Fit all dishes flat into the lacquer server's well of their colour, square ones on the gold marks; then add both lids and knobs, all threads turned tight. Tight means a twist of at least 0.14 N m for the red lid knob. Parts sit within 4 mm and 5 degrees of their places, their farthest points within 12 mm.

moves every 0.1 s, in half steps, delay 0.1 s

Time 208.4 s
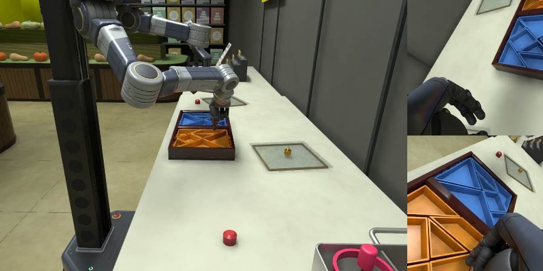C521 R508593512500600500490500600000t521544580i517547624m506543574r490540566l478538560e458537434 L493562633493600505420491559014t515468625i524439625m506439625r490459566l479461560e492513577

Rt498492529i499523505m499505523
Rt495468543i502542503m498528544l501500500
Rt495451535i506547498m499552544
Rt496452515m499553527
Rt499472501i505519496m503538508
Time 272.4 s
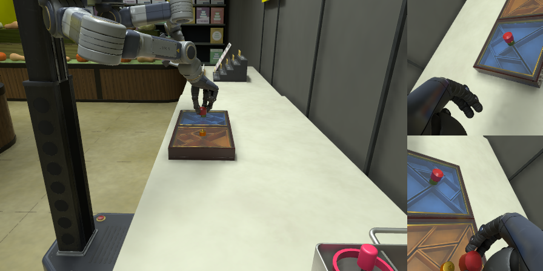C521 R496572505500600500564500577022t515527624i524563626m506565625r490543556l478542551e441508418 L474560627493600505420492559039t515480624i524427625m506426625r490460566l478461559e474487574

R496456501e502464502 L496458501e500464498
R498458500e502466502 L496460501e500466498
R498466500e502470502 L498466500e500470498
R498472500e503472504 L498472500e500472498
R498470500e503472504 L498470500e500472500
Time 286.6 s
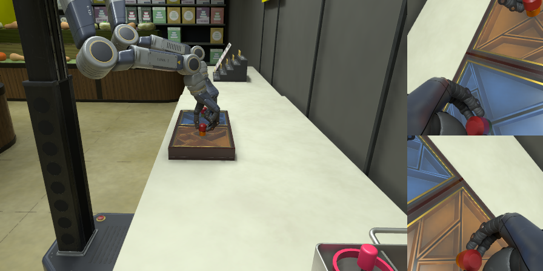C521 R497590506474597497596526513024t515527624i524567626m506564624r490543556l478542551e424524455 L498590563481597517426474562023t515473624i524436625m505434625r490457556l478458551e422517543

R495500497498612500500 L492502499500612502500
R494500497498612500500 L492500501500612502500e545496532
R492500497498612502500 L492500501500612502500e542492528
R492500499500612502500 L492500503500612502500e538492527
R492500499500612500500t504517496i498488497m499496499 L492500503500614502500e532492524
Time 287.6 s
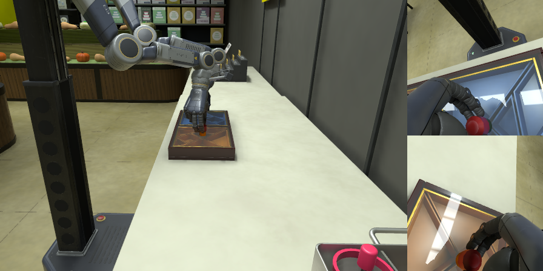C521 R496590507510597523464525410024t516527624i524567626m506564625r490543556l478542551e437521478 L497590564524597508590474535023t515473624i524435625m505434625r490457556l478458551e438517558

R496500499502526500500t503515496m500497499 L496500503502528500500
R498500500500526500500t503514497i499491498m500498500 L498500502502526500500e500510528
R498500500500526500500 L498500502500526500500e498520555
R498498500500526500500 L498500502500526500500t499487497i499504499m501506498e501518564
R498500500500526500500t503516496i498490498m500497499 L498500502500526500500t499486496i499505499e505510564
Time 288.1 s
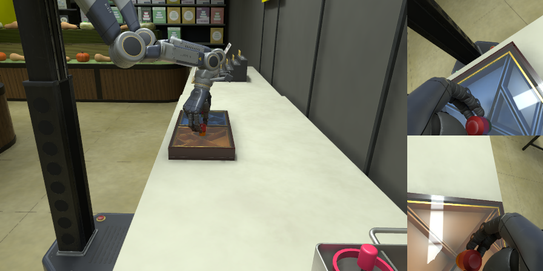C521 R496590507516597520441525424024t515527624i524567625m506564625r490543556l478542551e439520480 L498590564526597502596474507023t515473624i524435625m505434625r490457556l478458551e437520564

R498500500502522498500t503517495i498489497 L496500503500522500500e508504555
R498500500502512498500t503514496i498490497m500498499 L494500501500512500500t500484495m500507497
Rt503516496i498489497m500497499 Lt501482495i499506498m500508497
Rt503518495i498488497m500496499 Lt502480494m500509497
R498500498500500500500t503515496i499490497m500497499 L498500500i499507498
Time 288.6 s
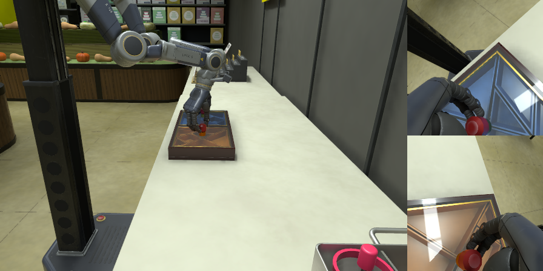C521 R496590507519597517430526434024t515527624i524567626m506564625r490543556l478542551e439519481 L497590564526597498596474493023t514473624i524436625m507433625r490457556l478458551e438522575

Rt502509498i499494499m500499500 Lt501487497i499504499m500506498
Rt501502500i500499500 Lt500497500i500501500m500501500
Rt500499500i500501500m500501500 Lt500501500i500499500m500499500
Rt500498500i500502500m500503500 Lt500502500i500497500m500497500
Rt500497500i500504500m500504500 Lt500503500i500496500m500496500
Rt500497500i499504500m500505500 Lt500503500i500496500m500496500
Lm500498500
R498498500m500503500r500498504l501498502 Lt501502500i500497500r500501502l500500502
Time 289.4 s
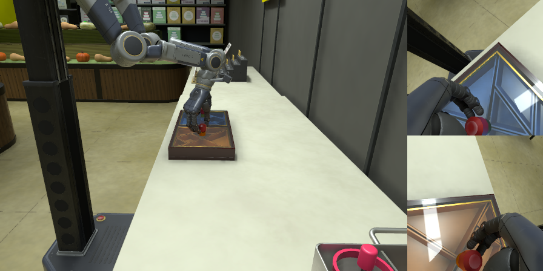C521 R496590507519597517430526434032t515523624i524571626m506568625r490543556l478542551e440519481 L497590564525597498596474493031t513477624i524432625m507429625r490457556l478458551e438522575

Rr500499504l501498505 Lt501501500i500497500r500502506l501502505
Rr500498507l500499504 Lm500499500r500502504l500501503
R498498500500486500500m500501501l500499503 L498498498500488500500t501500500r500502507l501502505
R500496498500444500500r500500503e496504482 L497498496500444500500l500501504
R501496494500404500500m500501500r500500502l500500502 L497496494500404500500r500501505
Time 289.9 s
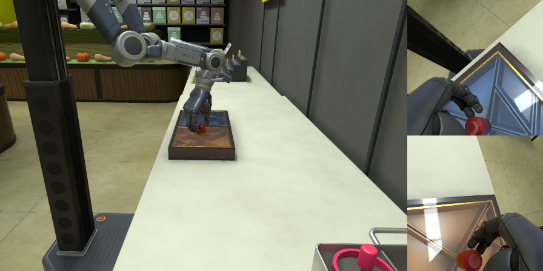C521 R496590507518597518432526431035t514522624i523573626m506571625r490540562l478540556e439519481 L497590564526597499597474496035t514478624i524428625m507428625r490459561l478460555e438522575

R503498495500390500500r500500502l500500502 L497496494500392500500l500500502
R502498498500390500500r500500502 L497498494500390500500
R502498498500390500500r500500502l501500502e472512456 L499498494502388500500
R502500500498388500500 L501498496502388500500
R502500502498388500500 L502500498500390500500
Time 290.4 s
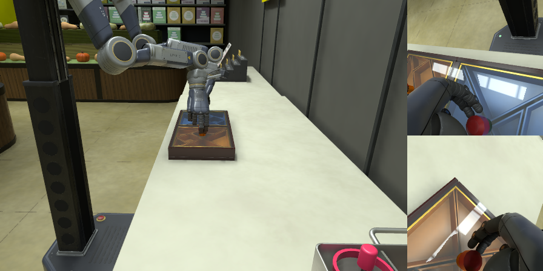C521 R496590506494597525522526406036t514522624i523573626m506572625r490541565l478539558e432523470 L497590564515597521555474579035t515478624i524428625m507428625r490460566l478461559e433524574

R502498502500388500500l500500501 L502500498500390500500
R502498502500388500500e474504459 L504498499500388500500
R501500504500390500500 L504498499500388498500
R501500504500390500500e496490460 L502500500500390498500
R501498506500390500500 L502500502500390500500
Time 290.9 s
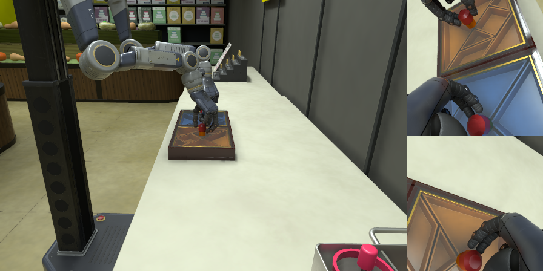C521 R497590506475597507593526474036t514522624i523573626m506572625r490541566l478539560e423525459 L497590563488597523456474586035t515478624i524428625m507428625r490460566l478461559e419529573

R501498504500394500500 L502500502500394500500
R498500502500396500500e537470462 L502500502500398500500
R496498503500398500500 L501498504500398500500
R496498503500400500500 L501498504500398500500e490500487
R495498505500398500500 L499500504500396500500
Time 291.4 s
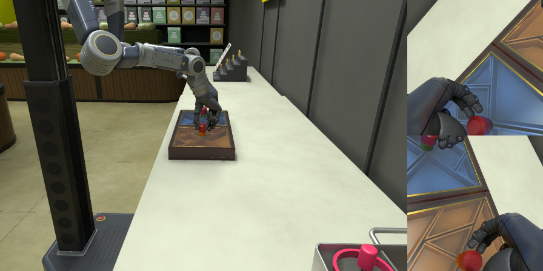C521 R497590507481597482571526566036t514522624i523573626m506572625r490541566l478539560e430518449 L498590563474597503404474509035t515478624i524428625m507428625r490460566l478461559e409531574

R495498505500394500500 L499500504500394500500
R494498503500392502500 L499498506500392500500
R494498503500390502500 L497498505500390500500
R492498503500388500500e554468539 L495500505500388500500
R492498501500388500500e551468543 L495500505500388500500
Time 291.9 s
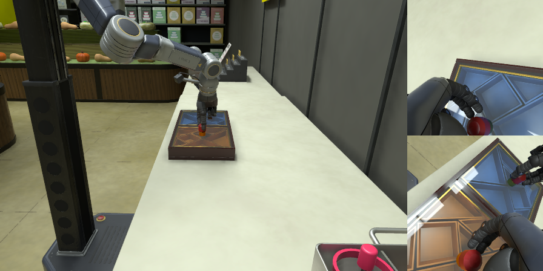C521 R497590507505596474481527595036t514522624i523573626m506572625r490541566l478539560e445510452 L498590564484597479442474423035t515478624i524428625m507428625r490460566l478461559e412530567

R494498499500388500500e545470550 L492498503500388500500
R494498497500388500500 L492498501500388500500
R494498497500388500500 L492498501500388500500
R494500497500390502500 L494498501500390500500e559458459
R495498497500422502500 L496498501500424500500
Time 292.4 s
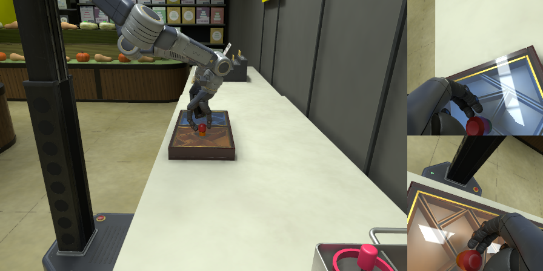C521 R496590507525596492408527528036t514522624i523573626m506572625r490541566l478539560e456502464 L498590564511597476541474413035t515478624i524428625m507428625r490460566l478461559e425522556

R498498498500468500500 L496498499500470500500
hold
hold
L498498500500500500500
hold
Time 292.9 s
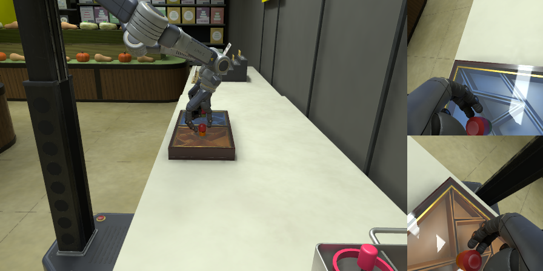C521 R496590507526597501404526494036t514522624i523573626m506572625r490541566l478539560e458501467 L498590564518597482568474432035t515478624i524428625m507428625r490460566l478461559e430519552

Rt501506500i500493500m500495500 Lt500494500i500505500m500505500
Rt501512500i500487500m500489500 Lt500488500i500511500m500511500
Rt500512500m500489500 Li500511500m500511500
Rt500501499i500498499m500501500 Lt500499499i500499500m499499500
Rt501510496i499495497m500501498r500500498l501500498 Lt501491497i499499499m499502498r500499498l501500499
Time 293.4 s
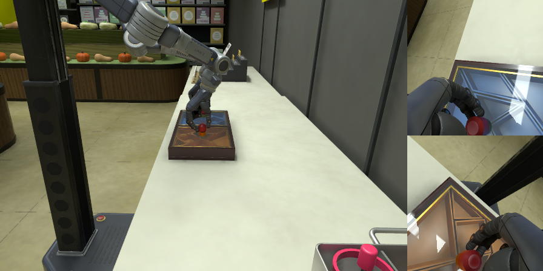C521 R496590507526597501404526495025t515526625i524567627m506565626r490541566l478539560e457501467 L498590564518597482569474432024t515474625i524436626m507433626r490460566l478461559e430518552

Rt502516495i498493497m500498498r500500497 Lt501483494i498502498m499505496r500500497l501500497
Rt501511497i499494498m500498499l501500497 Lt501482495i499506498m500508497
Rt501510498i499492498m500497499r500500497l501500497 Lt501481495i499508498m500510497r500500497
R496498503500514500500t502511497i499491498m500497499r500500497 L496500503500514500500t501482495r500500497l500500498
R497500505500558498500r500500497l500500498e494504489 L498500502500556500500l500500498
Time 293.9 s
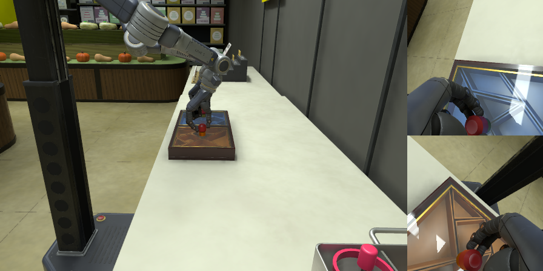C521 R496590507526597501404526495025t515527624i524568626m506567625r490540563l479539557e458501467 L498590564518597482569474432023t515471624i523435625m506432625r491460563l479461556e431518552

R499502504500596498500t502513497i498490498m500495499r500500497l500500498 L502502502500594498500r500500497l500499498
R501502504500608500500l500500498 L502502500500608498500
R503500504500610500500t503515496i498490497r500501497l500501498e470522456 L502502500500610500500r500500497l500499498
R502500502500612498500t503518495i498489497m500495498l500501498 L504502499500612500500
R504502501500612498500t504520494i498488497r500501498 L504502497500612500500
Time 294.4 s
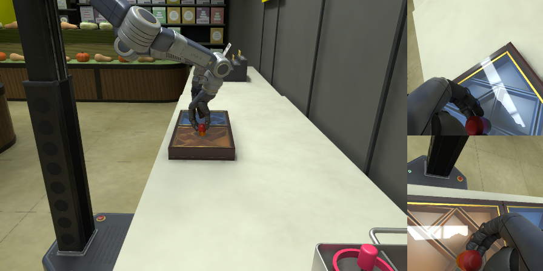C521 R497590507518597481431526567024t514527624i524567626m506565624r490540559l479540553e452505459 L498590564499597474497474403023t516472624i523436625m506433625r491460559l479459554e419526559

R504502499500612498500m500494498r499501498l500501499e452526458 L502502498498610500500r499499499l500499498
R504500499500612498500t504520494m500495498l500501499 L502502498498610498500
R504502497500608498500 L499502496498608498500
R502502498500606500500r500501499l500501499 L499502496500606500500t500481494r500498499
R502500498500606500500e453530494 L499502496500606500500
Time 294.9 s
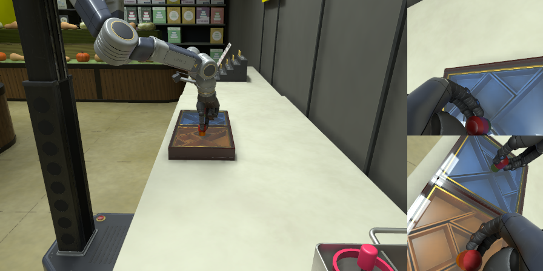C521 R497590507493596475526526593024t515527624i524567626m506565624r490542556l478541551e439513449 L498590563477597488414474455023t516472624i523436625m506433625r490459557l478458551e409531570

R502500498500606498500 L499502496498604498500e507502523
R499502496498606498500 L497502496498604500500e518500526
R499500496498608500500 L496502499498606500500
R497500496498610500500 L494502499498608500500
R495502495498610500500 L494502499498610500500
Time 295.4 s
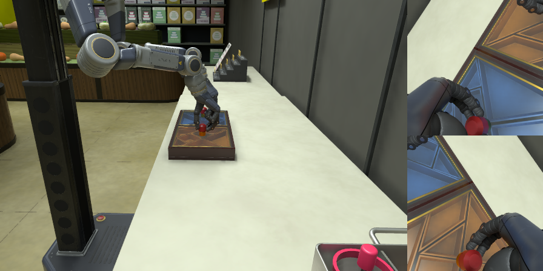C521 R497590506475597493593526526024t514527624i524567626m506565624r490542556l478542551e426522453 L497590563478596514417474549023t515472624i523436625m506433625r490458556l478458551e412531576

R495502495498610500500e506510542 L494502501498610502500
R493502495498612500500 L494502501498610502500
R494500497498612500500 L494502501500612500500
R494500497500612502500e540488541 L494502501500612500500
R494502497500612502500t504517496i498489497m500496499r500501500 L496502503500610502500
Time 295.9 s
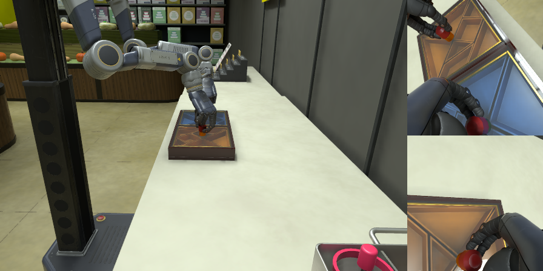C521 R497590506483597518568525431024t514527624i524567626m506565624r490542556l478542551e427525465 L497590563502596526502473596023t516472624i523436625m506433625r490458556l478458551e425528576

R492502499500612500500t505519495i498488497 L497502505500610502500
R492500501500612500500t505520494i498487496m500495498 L497502505500610502500t499481494r500499499
R492500501500612500500e538480541 L497502505500610502500
R494502503502612500500e535478535 L497502505500610502500
R494500503502606500500t503518495i498489497m500497499 L497502505500606502500
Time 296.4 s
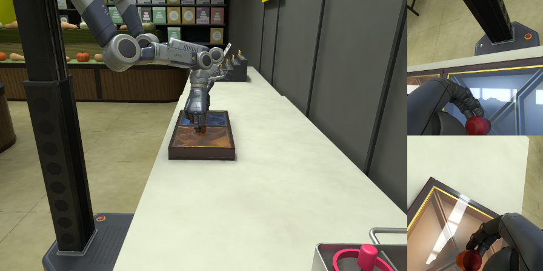C521 R496590507508597524472525407024t516527624i524567626m506564624r490543556l478542551e437521476 L497590564524596512585474545023t516473624i523436624m506434625r490457556l478458551e437522578

R494500503502568502500t503520494i498488497m500496499 L496502503500568502500
R496500501500524502500 L496500501500524502500
R496500499500504500500 L496502499502504500500
Ri497487496
hold
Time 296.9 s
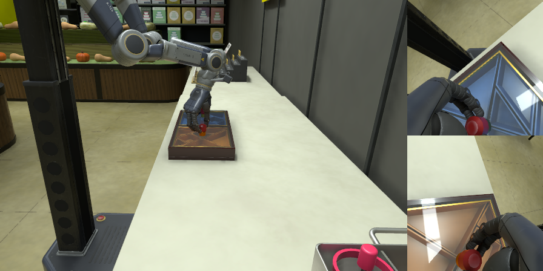C521 R496590507519597517429525434024t516527624i525567626m506565624r490543556l478542551e440519481 L498590564526597499596474496023t515473624i523436624m506433625r490457556l478458551e439521578

hold
L498498498500500500500t498481494i499505499
hold
L498500500
hold
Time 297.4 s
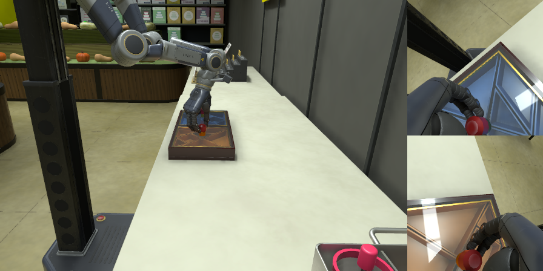C521 R496590507519597517429525434024t515527624i524567626m506565624r490543556l478542551e440519481 L498590564526597499596474495023t515472624i523436625m506433625r490457556l478458551e439521578

L498498498500500500500
hold
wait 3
Rt501510497i499493498m500498499 Lt499490497i500503499m500504498
Rt500501500i500499500m500499500 Lt499500500i500501500m500501500
Rt500498500i500501500m500502500 Lt500502500i500498500m500499500
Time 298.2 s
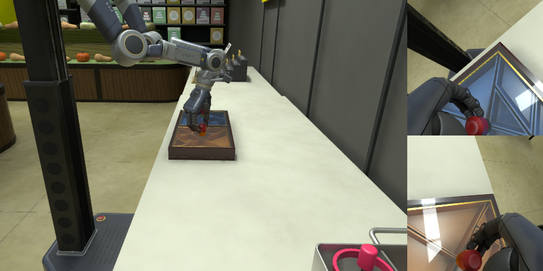C521 R496590507519597517429525434024t515527624i524567626m506565624r490543556l478542551e440519481 L498590564526597499596474495023t515473624i523436625m506433625r490457556l478458551e439521578

Rt500498500i500503500m500503500 Lt500502500i500497500m500497500
Rt500497500i500504500m500505500 Lt500503500i500496500m500496500
Rt500497500i500504500 Li500496500m500496500
Lt500502500m500498500
Rm500502501r500498503l500498503 Lt500502500i500497500r500502504l500502504
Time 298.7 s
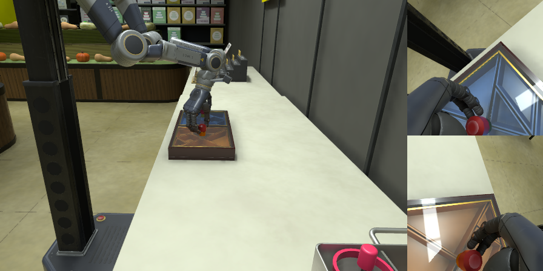C521 R496591507519597517429525434033t515523624i524572626m506569624r490543556l478542551e440519481 L497590564526597499596474495031t515477624i523432625m506429625r490457556l478458551e439521578

R500498498500474500500l500499503 L496498501500472500500l500501503
R501496496500430500500i500499500m500502501r500498507l501498506 L495500497500426500500r500502507l501502506
R501496496500400500500r500500504l501499504 L495500495500398500500r500500504
R501498496500390500500m500501500r500499503 L497498494500392500500i500499500r500500503l500500503
R502500498500388500500r500500502l500500502e472516456 L499498494500390500500r500500502l500500502
